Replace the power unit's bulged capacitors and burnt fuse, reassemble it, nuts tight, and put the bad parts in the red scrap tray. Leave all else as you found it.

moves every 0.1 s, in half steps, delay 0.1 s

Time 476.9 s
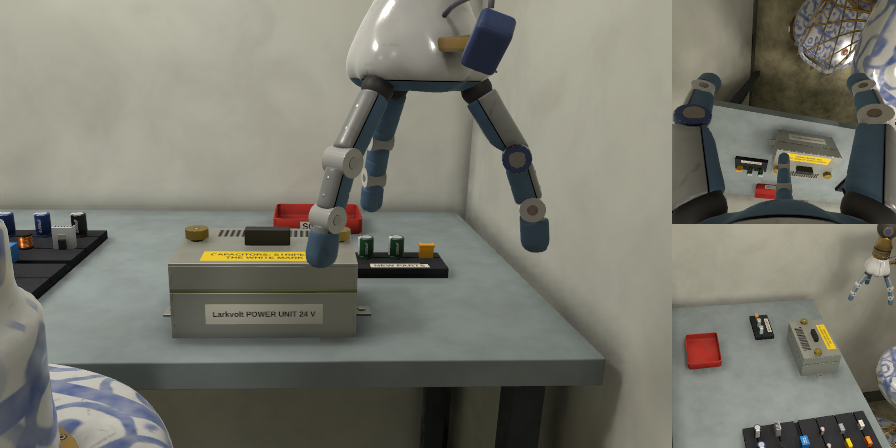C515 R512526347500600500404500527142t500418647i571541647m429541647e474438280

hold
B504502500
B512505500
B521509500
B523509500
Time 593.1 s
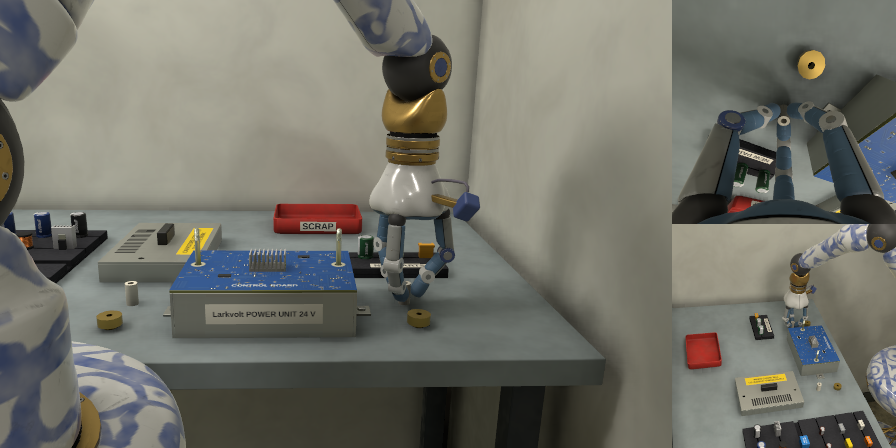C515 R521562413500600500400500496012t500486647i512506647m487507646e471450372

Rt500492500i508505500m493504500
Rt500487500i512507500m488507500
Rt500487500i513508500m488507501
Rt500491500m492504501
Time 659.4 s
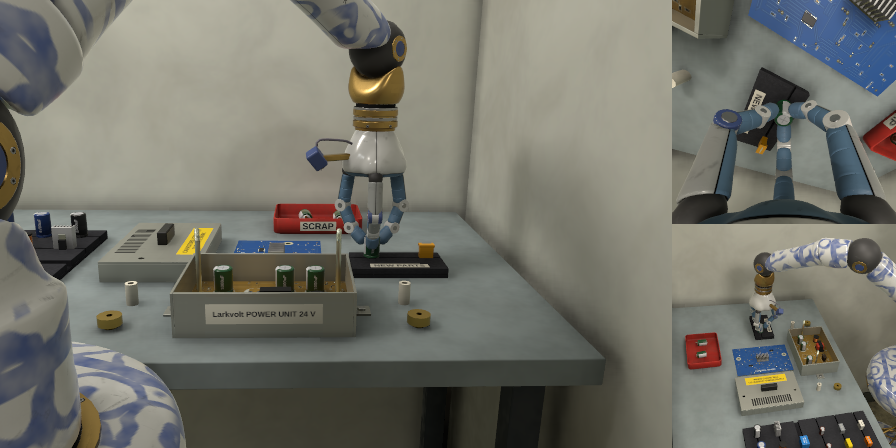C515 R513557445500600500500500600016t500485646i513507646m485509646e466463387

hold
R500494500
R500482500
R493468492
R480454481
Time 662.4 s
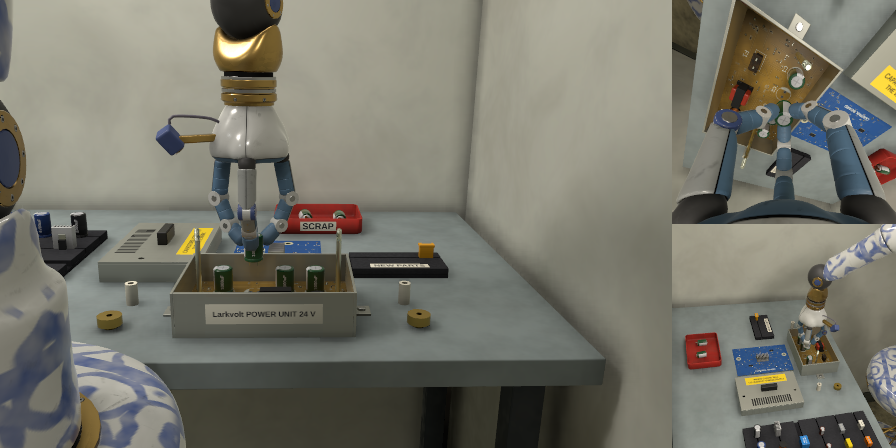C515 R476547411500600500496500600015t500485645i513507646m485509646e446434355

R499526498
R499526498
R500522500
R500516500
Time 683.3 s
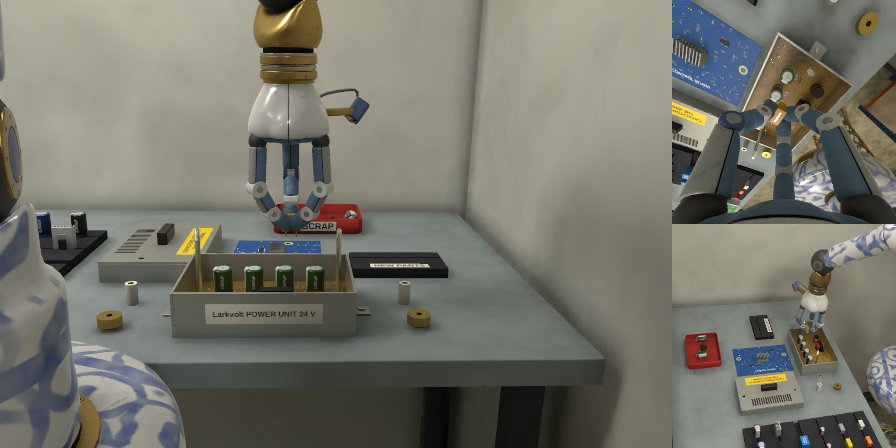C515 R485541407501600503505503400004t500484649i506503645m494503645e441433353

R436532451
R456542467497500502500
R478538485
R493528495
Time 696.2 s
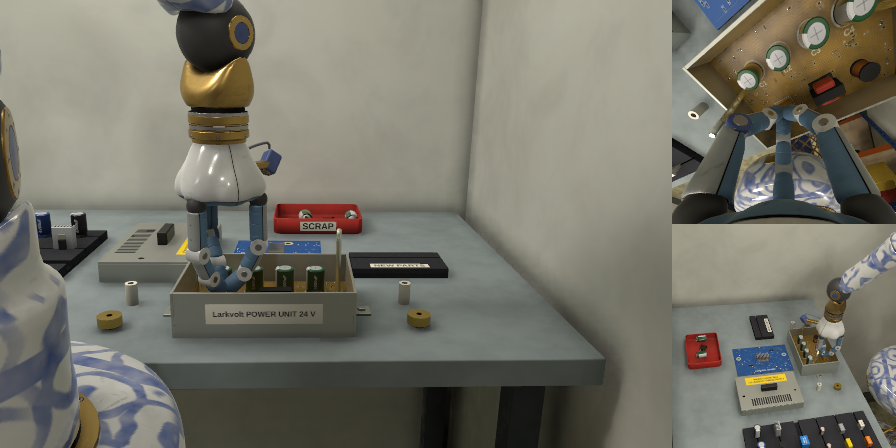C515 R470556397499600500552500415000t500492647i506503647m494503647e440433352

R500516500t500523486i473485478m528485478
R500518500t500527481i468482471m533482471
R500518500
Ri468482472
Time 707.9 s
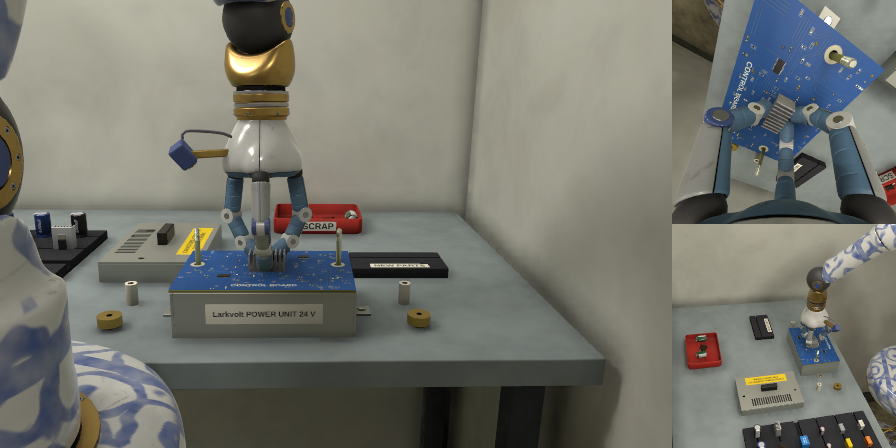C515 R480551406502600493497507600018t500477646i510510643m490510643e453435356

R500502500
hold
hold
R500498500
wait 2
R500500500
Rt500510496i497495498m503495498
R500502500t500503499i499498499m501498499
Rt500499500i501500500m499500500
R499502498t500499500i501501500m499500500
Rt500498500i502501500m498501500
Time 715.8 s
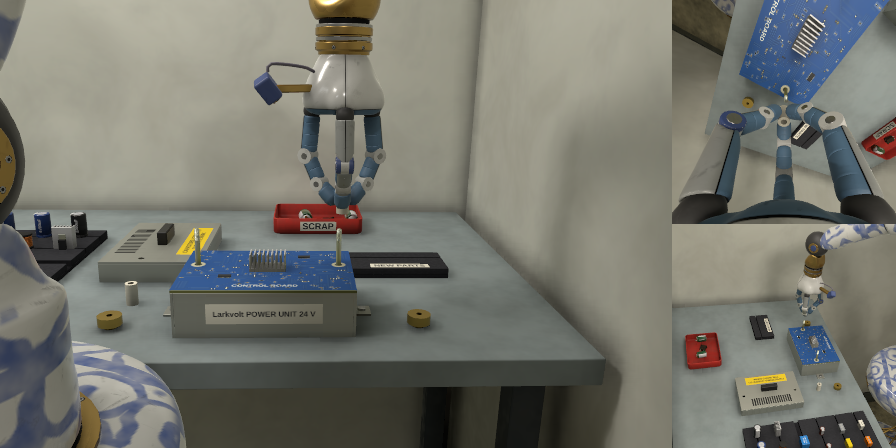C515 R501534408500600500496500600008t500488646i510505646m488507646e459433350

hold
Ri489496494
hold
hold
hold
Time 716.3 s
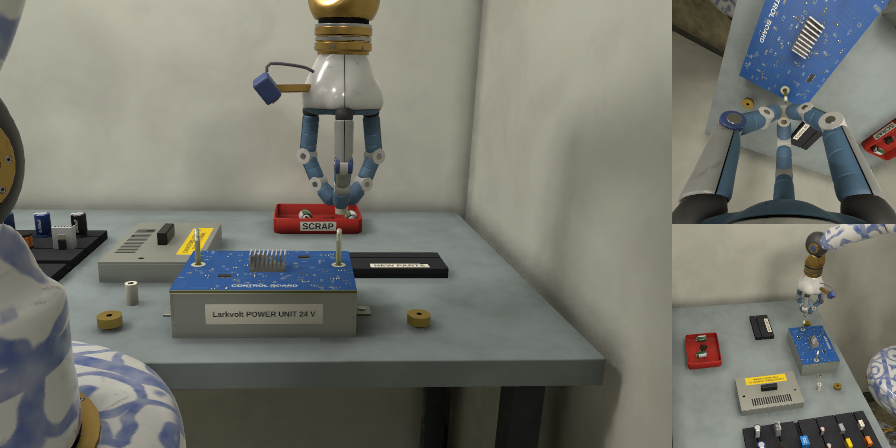C515 R501534408500600500496500600008t500488646i510506646m488507646e459433350

hold
R498512501
R495524503502500499500
R495522503
R498512501
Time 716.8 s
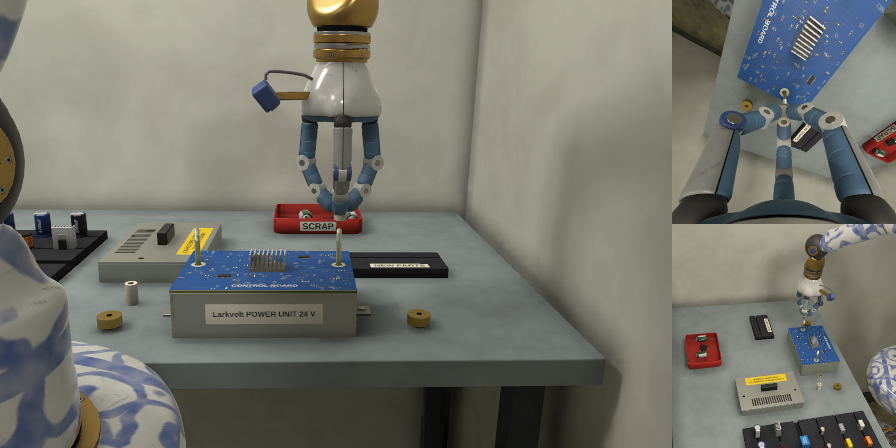C515 R500537409500600501496499600008t500488646i510506646m488507646e459433351

R500512500
R500516500
R500522500
R500528500
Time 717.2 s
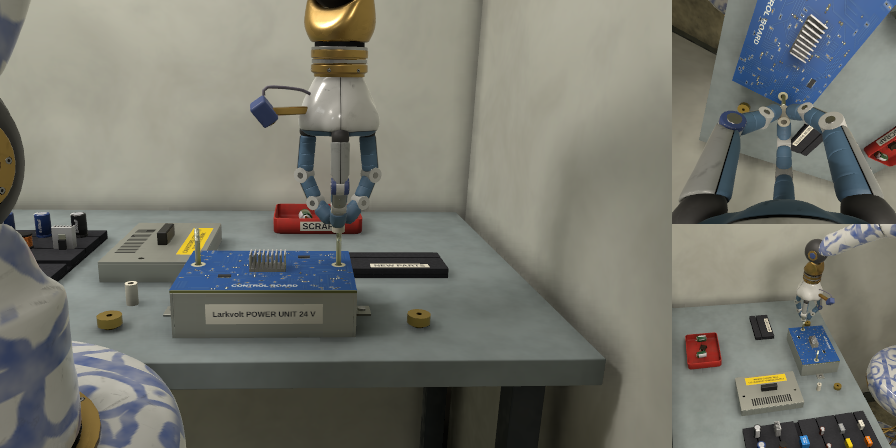C515 R500540409500600501496499600008t500488646i510506646m488507646e460434352

R500532500
R500532500
R500526500
R500520500
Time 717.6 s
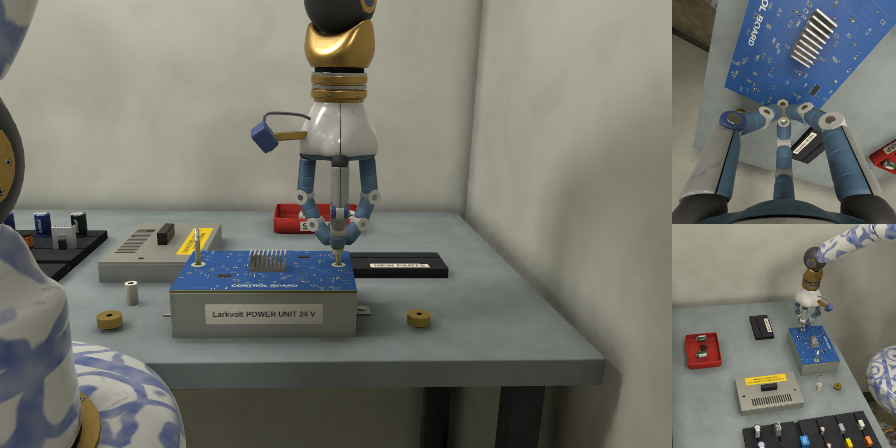C515 R500547409500600501497499600008t500488646i510506646m488507646e461436356

hold
hold
hold
Rt500504498i494498497m506496497
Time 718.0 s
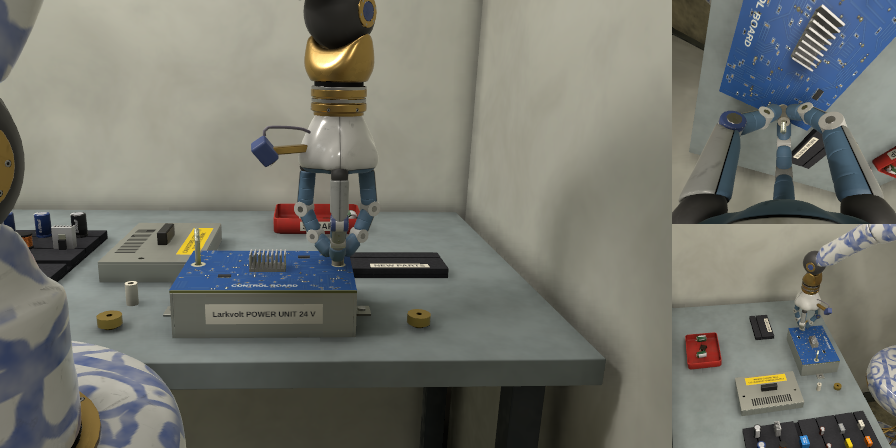C515 R500549409500600501496499600008t500488646i510506646m488507646e462437357

Rt500501500i499500500m501500500
Rt500499500i501500500m499501500
Rt500498500i501501500m499501500
Rt500498499i502501499m498501499
Rt500497500i502501500
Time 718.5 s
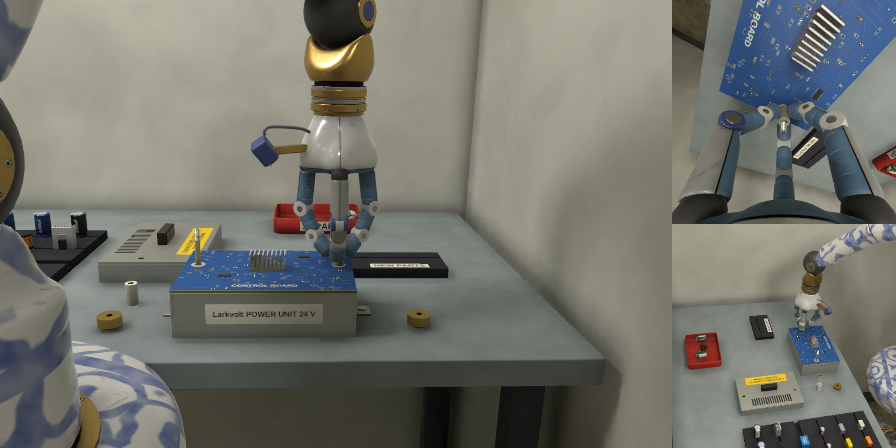C515 R500549409500600501496499600012t500487646i511506647m487508647e462437357

Rt500494500i506504500m495503500
Rm496502500
Rt500496500i505503500
hold
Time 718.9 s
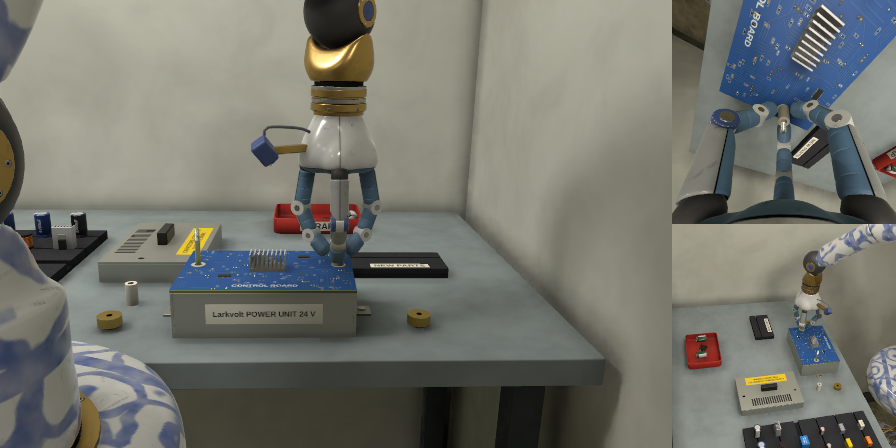C515 R500549409500600501496499600022t500481646i516509646m483510646e462437357

R500494500
R500482500
R499460498
R495430498
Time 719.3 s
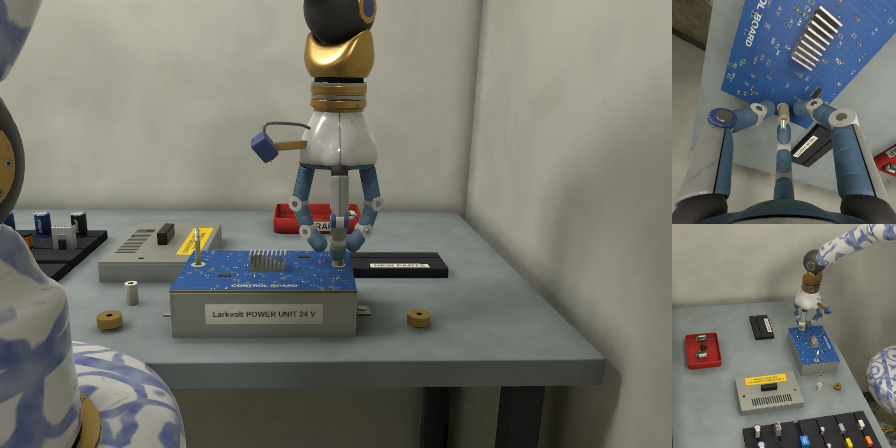C515 R500548409500600501497499600025t500480646i518511646m482510646e461436356

R481410499
R463406500
R441422501
R418450500
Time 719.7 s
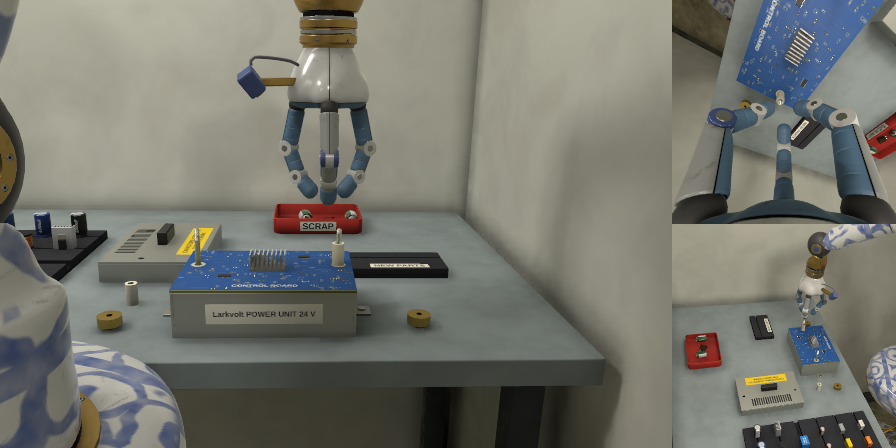C515 R496530409501600501496499600026t500479646i518511646m482510646e456431346

R401482498
R394512500
R397534500
R402548500
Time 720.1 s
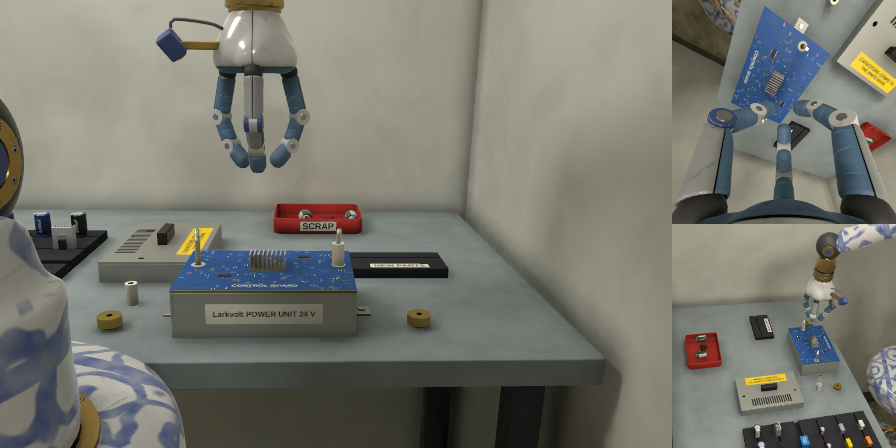C515 R476525409501600501496499600026t500479646i518511646m482510646e450429338

R406558500499500503500
R410566500
R418572500
R424576499
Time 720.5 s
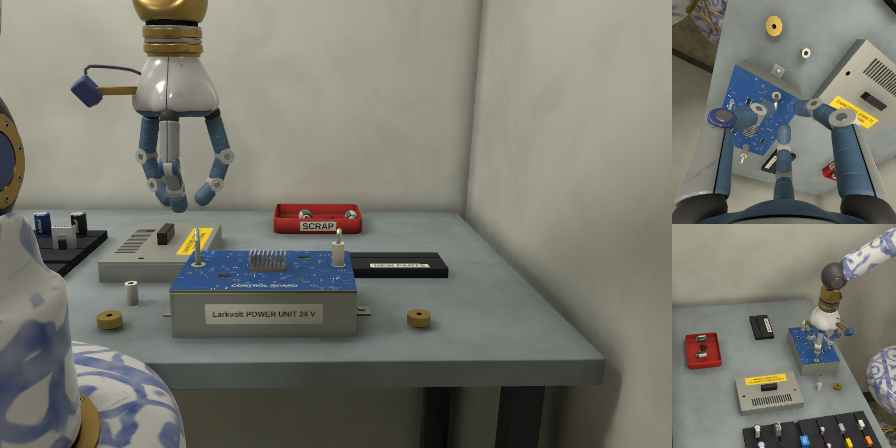C515 R455537408501600500497500600026t500479646i518511647m482510646e447429341

R440572499
R462560501
R482540501
hold
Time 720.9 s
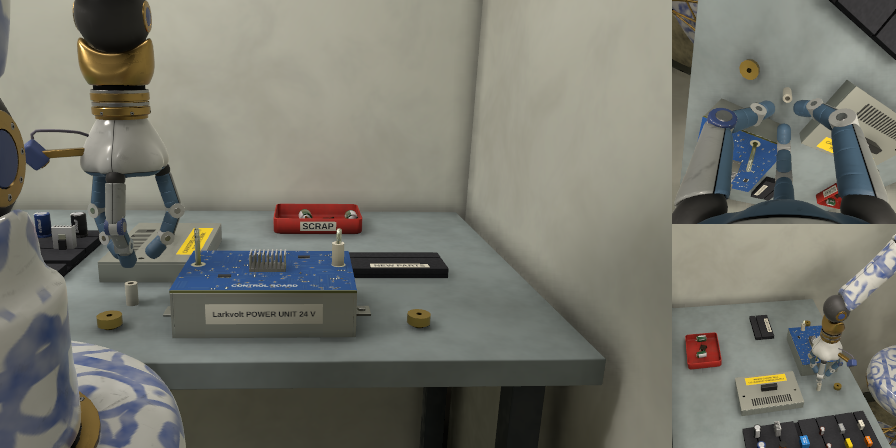C515 R442553408501600500497500600026t500479646i518511647m482510646e444432351

R499502498
hold
hold
hold
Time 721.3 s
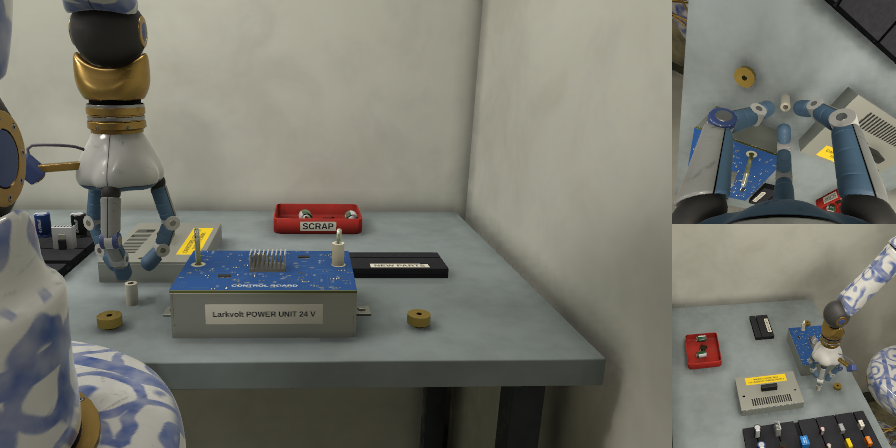C515 R441555408500600500496500600026t500479646i518511647m482510646e444433353

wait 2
R499510503
R497520504
R499526503
R500528500
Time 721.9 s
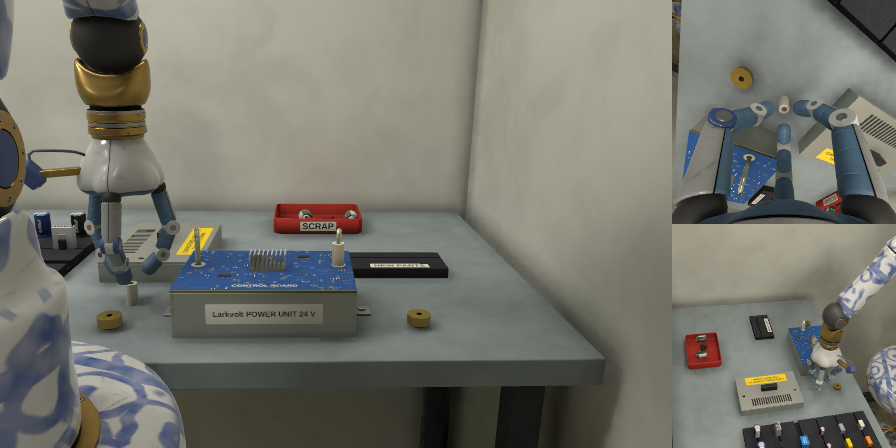C515 R441557409500600500496500600026t500479646i518511647m482510646e444434354

R500522500
R500514500e492506511
R500506500
R499502498
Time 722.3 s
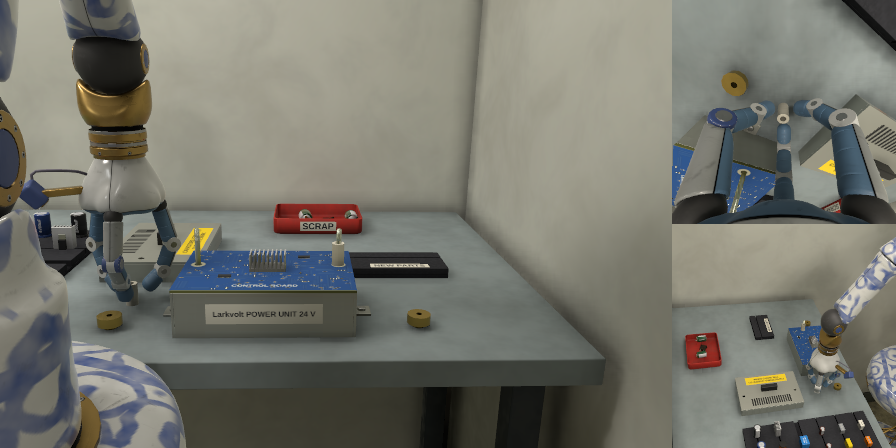C515 R441562409500600500497500600026t500479646i518511647m482510646e443436358

hold
hold
Rt500502500i498499500m501499500
Rt500504500i496498500m503498500
Rt500504500
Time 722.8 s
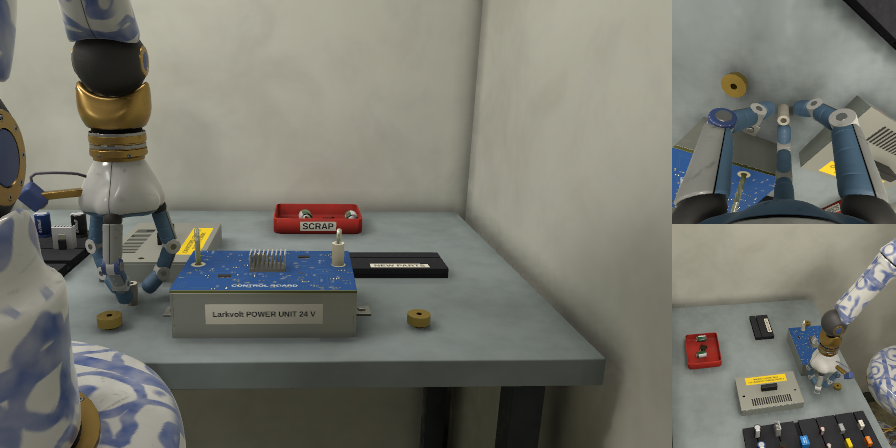C515 R440562409500600500496500600025t500480646i518511646m482510646e443436358

Rt500504500i496497500m504498500
Rt500504500i496497500m504498500
Rt500504500i496497500
Rt500504500i495498500m504498500
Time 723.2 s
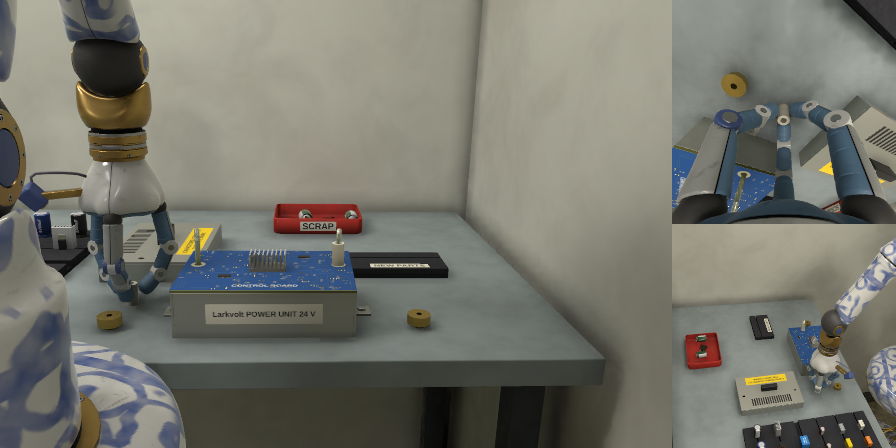C515 R440562409500600500496500600015t500485646i513508647m486508646e443436358

Rt500504500i495498500m504498500
Rt500501499i497499498m502499499
Rt500504498i494496496m506497497
Rt500507496i490494493m510494494
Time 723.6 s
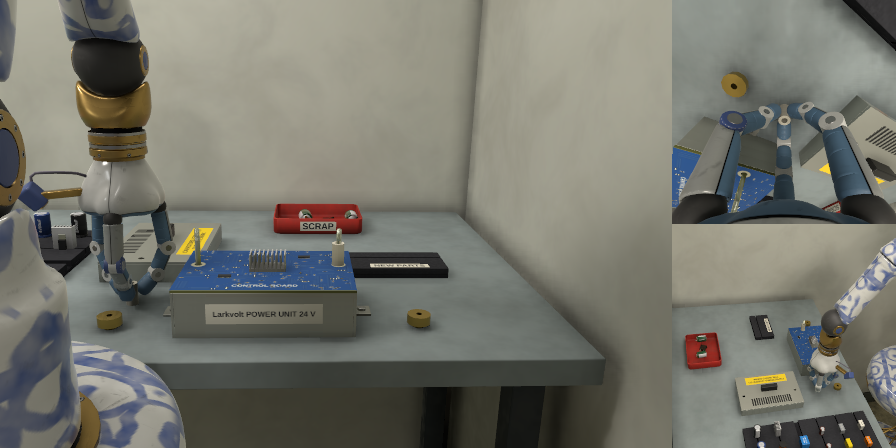C515 R440562409500600500496500600010t500487647i511506647m488507647e443436358

Rt500508496i489494494m511494494
Rm510494494
hold
hold
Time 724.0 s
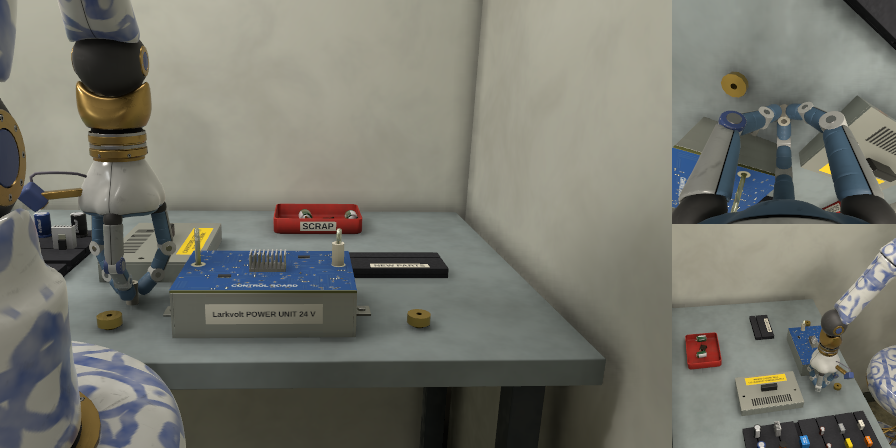C515 R440562409500600500496500600008t500488646i510505646m488507646e443436358

hold
R500498500
R500492500
R503480501
R509450500
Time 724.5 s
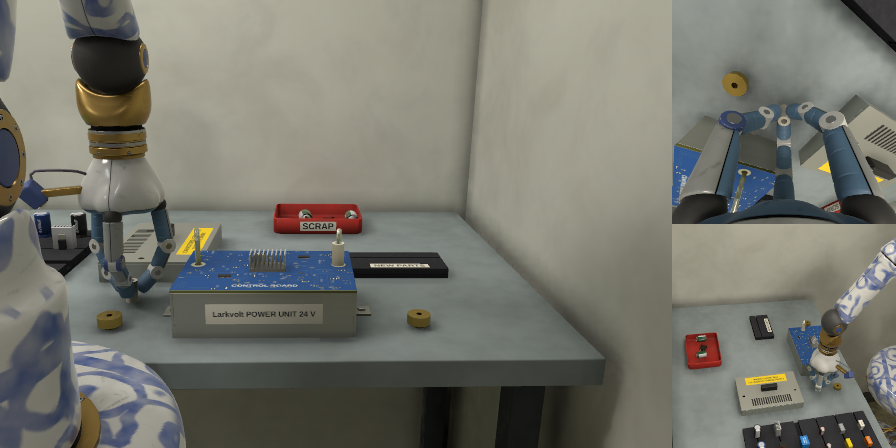C515 R440561409500600500496500600008t500488646i510505646m488506646e443435358

R518420499
R535406497
R552408494498500501500
R568420494
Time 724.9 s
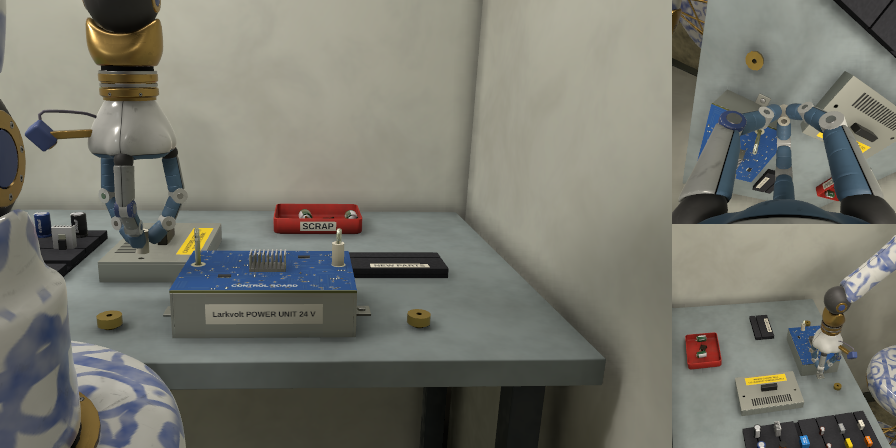C515 R446544408500600501496499600008t500488646i510505646m488506646e445431346

R572436494
R560468496
R539496496
R520506498499500498500
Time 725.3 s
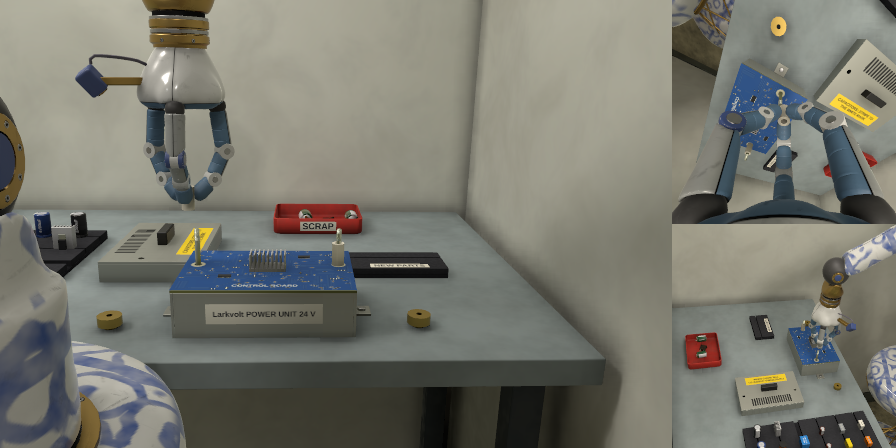C515 R459533407499600500496500600008t500488646i510505646m488506646e448429338

hold
Ri490496495m510494494
hold
hold
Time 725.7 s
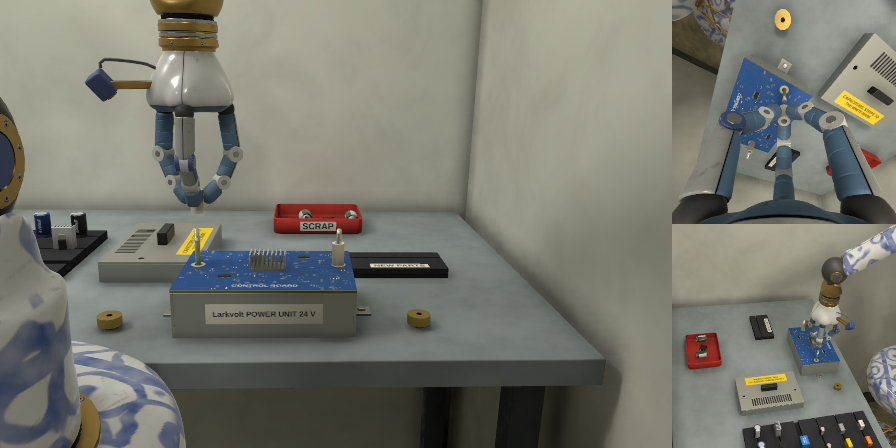C515 R461534407500600500496500600008t500488646i510505646m488506646e448429339

hold
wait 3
R497512499501500497500
R495522498500500496500
R496518500
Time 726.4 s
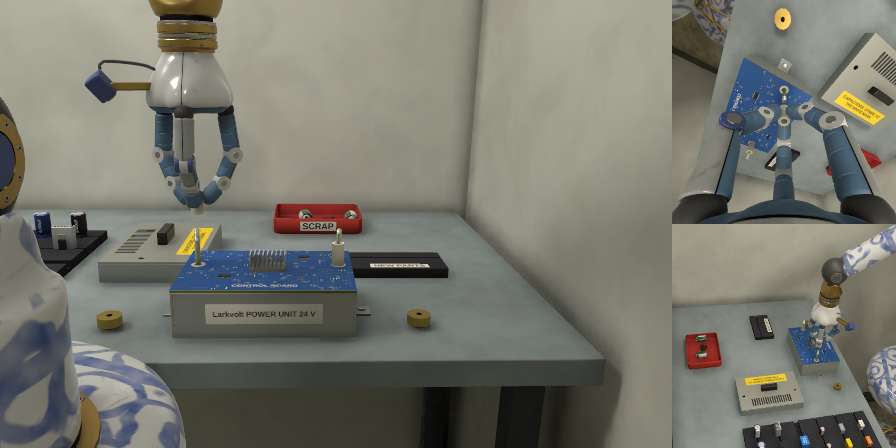C515 R461535407501600500496500600008t500488646i510505646m488506646e448429339

R498512501
R500512500
R500516500
R500522500
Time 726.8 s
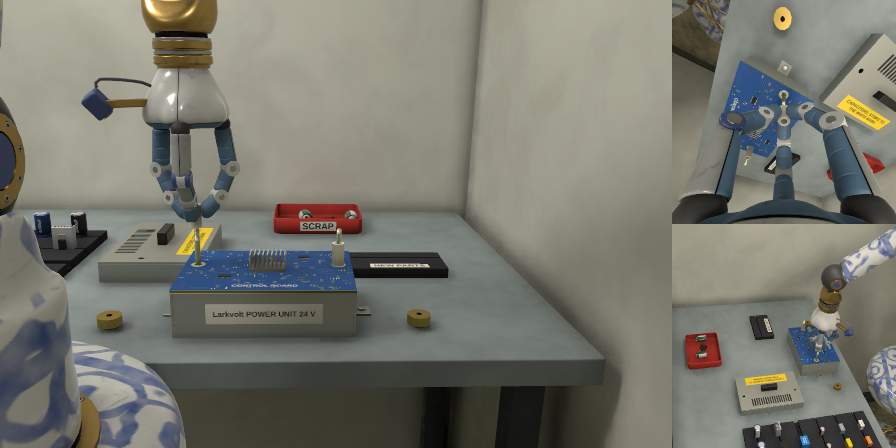C515 R460539407502600500496500600008t500488646i510505646m488506646e448429341

R500530500
R500534500
R500532500
R500526500
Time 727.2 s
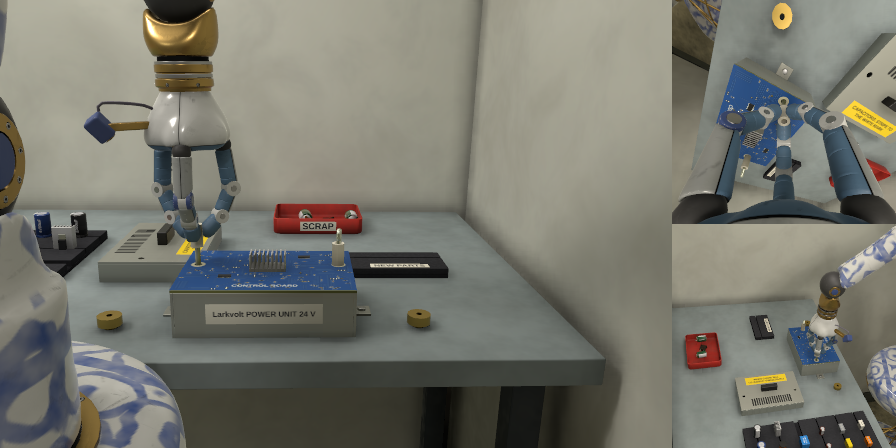C515 R460545407502600500496500600008t500488646i510505646m488506646e448430345

R500518500
R500508500
R499502498
hold
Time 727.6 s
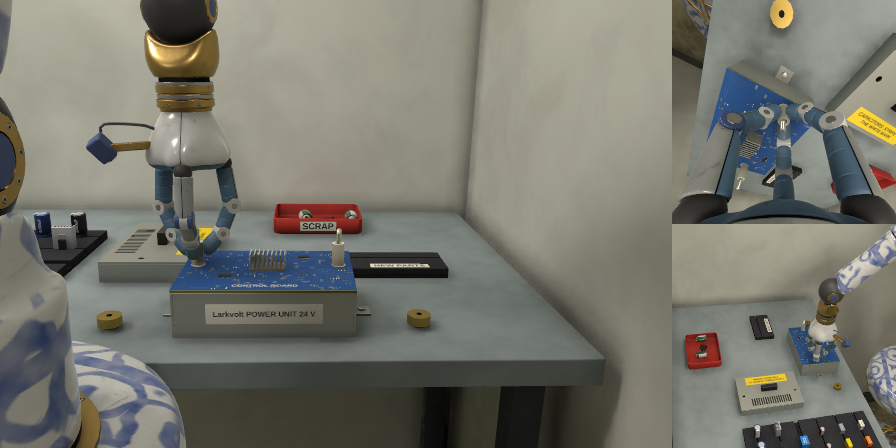C515 R460549407502600500496500600008t500488646i510505646m488506646e448431348

hold
Rt500505497i493497496m508495495
Rt500502499i498499499m503498499
Rt500499500i501500500m499500500
Rt500499500i501501500m499501500
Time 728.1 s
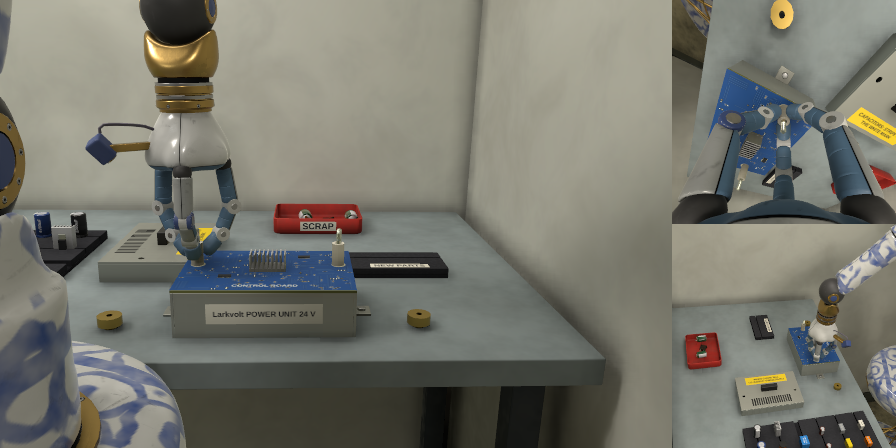C515 R460549407502600500496500600010t500488646i510506646m487507646e448431348

Rt500498500i502501500m499501500
Rt500498500i502501500m498501500
Rt500494500i506503500m495503500
Rt500490500i509506500m492505500
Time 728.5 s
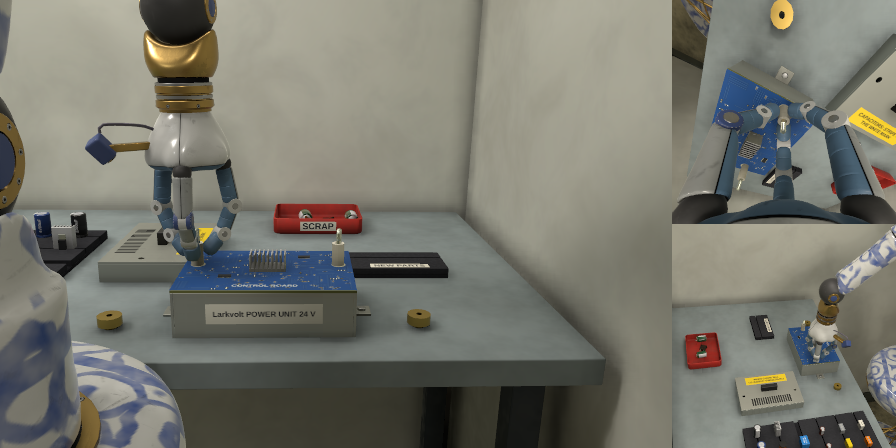C515 R460549407502600500496500600015t500485646i513507646m485508646e448431348

Rm494504500
hold
hold
hold
